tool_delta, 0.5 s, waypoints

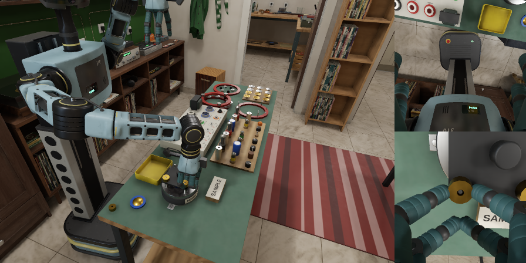R -9 577 541, 0 100 0, 30 0 95, 18, tips 18 -17 130, 19 17 131, -19 5 127, -19 -6 127. L -129 171 852, 0 100 0, -19 0 -98, 112, tips 19 66 131, 19 -66 131, -19 -66 131, -19 66 131. Base. Camera 680, 2 56 83, 100 -3 0

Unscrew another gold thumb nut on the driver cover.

R508515499500500394505t500496500i500503500m500503500r500497500 L500500500500500500500 B500500500
